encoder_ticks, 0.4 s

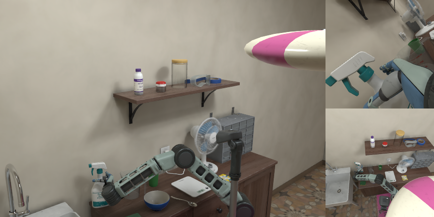R joints -54 41 13 79 83 -89 26, 807 505 980, 97 25 -7, 25 -97 1, 81, tips 12 -11 103, 17 88 104, 3 90 105, -11 90 102, -24 88 86. Camera -621 1254 1799, 74 -62 -25, -65 -76 0
1433,2513,2191,2950,2997,1033,2347,81,12,-11,103,17,88,104,3,90,105,-11,90,102,-24,88,86

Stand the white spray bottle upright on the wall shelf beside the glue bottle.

1480,2440,2215,3117,2913,1204,2399,81,12,-12,103,17,89,104,3,90,105,-11,90,102,-24,88,86
